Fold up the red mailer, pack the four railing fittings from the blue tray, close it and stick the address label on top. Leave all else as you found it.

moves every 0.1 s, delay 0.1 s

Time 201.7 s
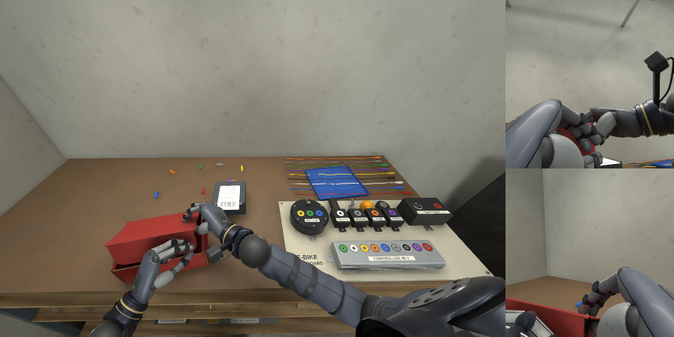C539 R452618333418556515479447582002t511540623i523554623m508561624r490543556l478542551e568631279 L457620313572526564513586450007t516464624i524442626m506443625r490459566l478461560e396620199 E478540

R499503498 L498504503501502499500
R499505498500500500500t507527486m496483491 L496509503503505500500
R500508498 L495512503503505500500
R500510498501500499500 L495514502502504500500
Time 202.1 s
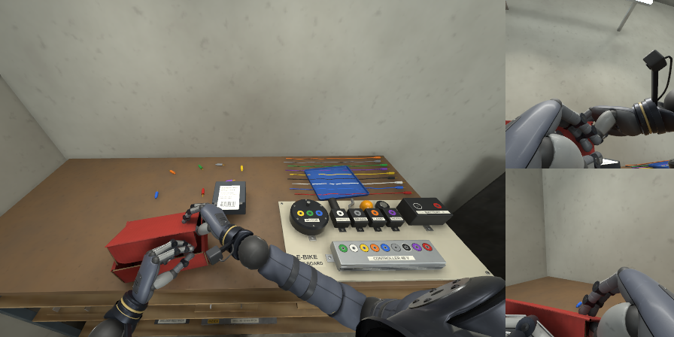C539 R452619333417554516480445581002t509540622i523553623m505561625r490543556l478542551e568632277 L457623313574524562511588453007t516464624i524442626m506443625r490459566l478461560e394619202 E478540

R501512499502500499500 L497514501501503500500
R502514498502501499500t511527487i499493497m500482492 L499513500l500499500
R502513499501501499500 L500510500
Rt512528486
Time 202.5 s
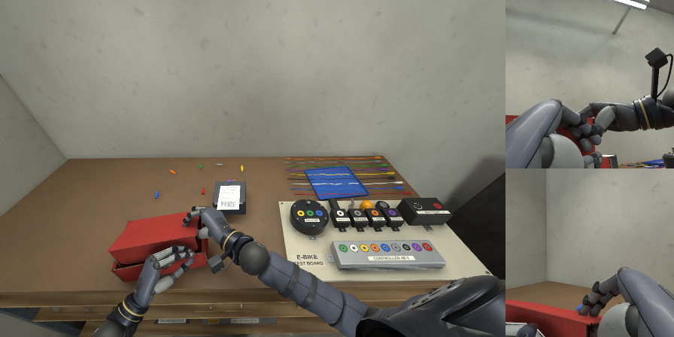C539 R452621332417552519481440578002t508540622i523552622m505562625r490543556l478542551e568633272 L457628312576524561509588454007t516464624i524442626m506443625r490459566l478461560e395620202 E478540

Ll499500500
L499501504
hold
R501508501t507515495i499497499m500490497 Ll500501500
R501509501t499500500i500499500m500499500
Rt500498500i500501500m500501500
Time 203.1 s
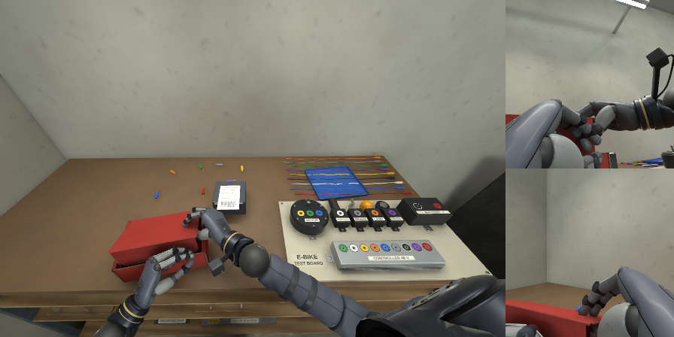C539 R452621332417552520481440578004t509539623i523553623m505563625r490543556l478542551e567634271 L456628312576524561509588454007t516464624i524442626m506443625r490459566l478461559e395620202 E478540

Rt500497500i500503500m499503500
Rt500497500i500503500m499503500 Ll499500500
Rt503491500i500508500m500505499r500499502l500499501
Rt506490501i500510501m501505499r500498504l501498505 Ll499500500
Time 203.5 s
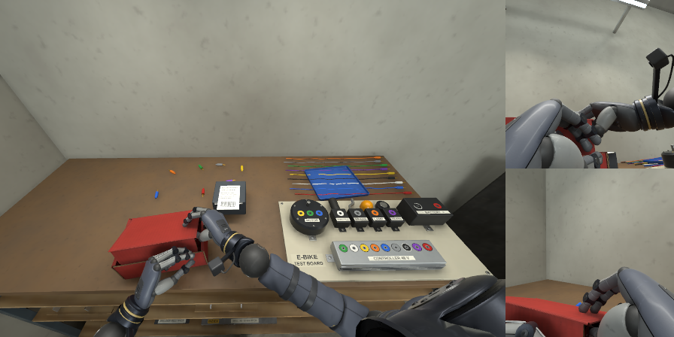C539 R453623332417553519481442579016t507533623i524559623m505569626r490543557l478542551e568633271 L456628312576524561509588454007t516464624i524442626m506443625r490459566l478462559e395620202 E478540

Rt508490501i500511502r500499503l500499503
Rt508494501i500508502m501502500r500499506l501497503 Ll499500501
Rt505501500i500503501r500499506l500499505
Rt501512498i499496499m500497499r500499504l501499503
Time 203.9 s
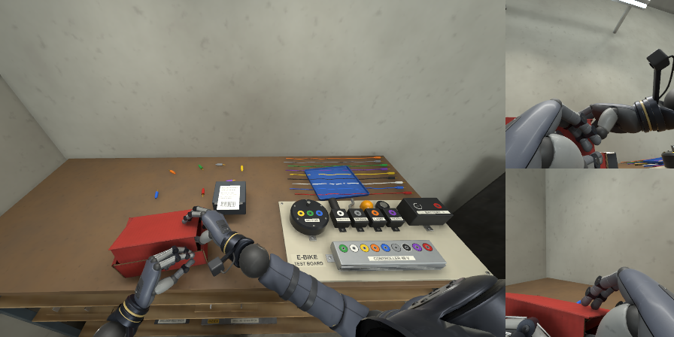C539 R453623332418554519480442579033t515523624i524570625m506574625r490541563l479539557e568633272 L456628312576524561509588454007t516464624i524442626m506443625r490459566l477462560e395620202 E478540

Rt499519496i499492498m500493498r500500498l500501499
Rt499523494i499490498m500489497l501501497
R501502500i499491498m500486496
R502503499t501510497i499491498m499486496r500500497l501501498
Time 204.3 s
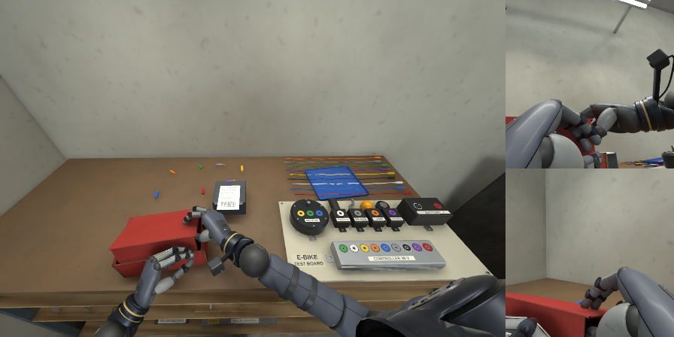C540 R453623332418553519480442579010t514542620i523563624m507571625r490540562l479540555e568633271 L456628312576524561509588454007t516464624i524442626m506443625r490459566l477462560e395620202 E478540

R503504499t500503500i500494499m499490498l500500498
R504505499t500498501i500498499m499493498r500500497l500500498 Ll499499500
R506505499t499496502i501500500m499495499r500501497l500500498e506498499
R511503501t502497501i500502500m499496499l500501498e512496501
